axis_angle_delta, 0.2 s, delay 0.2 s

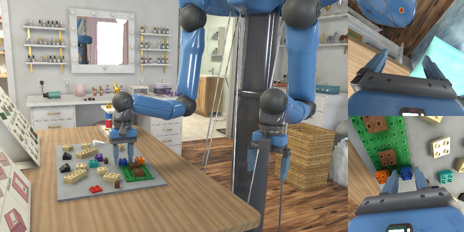R 418 -265 35, -1 0 -100, 87 -49 0, 43. L 250 219 78, 0 0 -100, 0 100 0, 94. Base. Camera 1091 534 424, -75 -62 -20, -64 77 3

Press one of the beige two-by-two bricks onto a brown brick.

right position: 0.1 -0.4 3.0
left position: 0.0 0.0 0.0
base: 0.0 0.0 0.0
